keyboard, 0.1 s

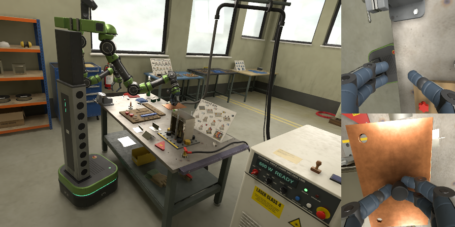R 89 575 1712, -1 100 1, -57 -1 82, 10, tips 0 -15 144, 12 13 145, -12 11 145. L -544 645 2207, -26 96 -12, 87 29 40, 30, tips 0 24 146, 12 -23 147, -12 -23 147. Base. Camera 1617, 4 36 93, 100 -10 0

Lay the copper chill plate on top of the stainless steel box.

R> d2 f3 s4 x10
